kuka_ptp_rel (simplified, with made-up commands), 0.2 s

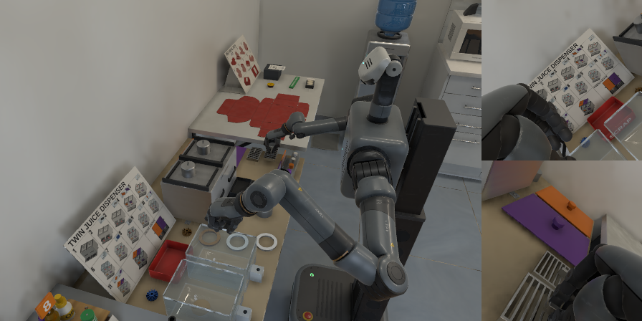R joints -26 55 -1 116 32 -42 26, 447 -441 58, 6 -1 -100, 100 -5 6, 1, tips 16 37 124, 24 54 125, 6 56 124, -13 40 60. L joints -18 69 42 130 80 -79 11, 450 429 376, 8 -1 -100, -98 18 -9, 17, tips 17 -30 123, 25 -64 124, 6 -63 125, -13 -40 66. Torso joints 641. Base. Camera 246 1094 1115, 19 -79 -59, -97 -24 1

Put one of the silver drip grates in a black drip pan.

R: PTP_REL {A1 -0.17, A2 0.22, A3 0.33, A4 0.42, A5 0.23, A6 -0.29, A7 0.09}
R: GRIP(0.6)
R: SET_ring({ring_x 0.0, ring_y 1.0, ring_z -1.9})
